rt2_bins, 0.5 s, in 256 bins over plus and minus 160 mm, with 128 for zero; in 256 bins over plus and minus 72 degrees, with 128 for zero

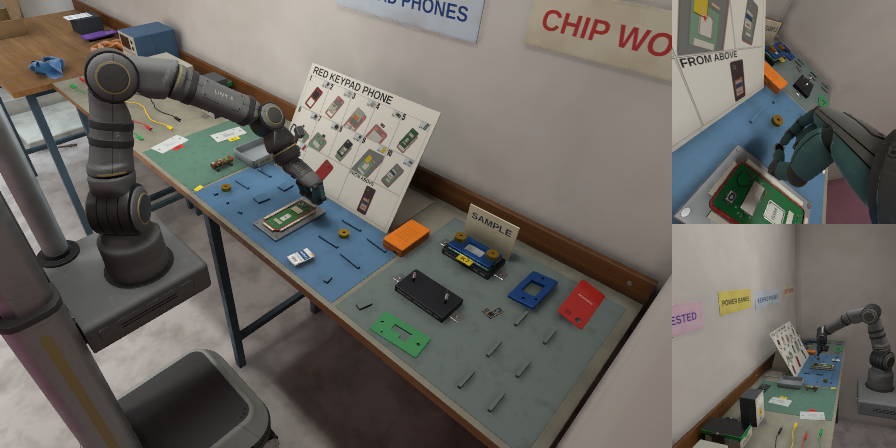R 428 -180 61, 11 -1 -99, 1 -100 1, 4, tips 14 26 91, 15 49 92, 5 37 56. Base. Camera -145 -841 704, 54 55 -63, 72 -70 1

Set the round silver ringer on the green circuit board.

0 132 143 103 128 128 128 255 128 128 128 128 128 128 128 128 128 128 128 128
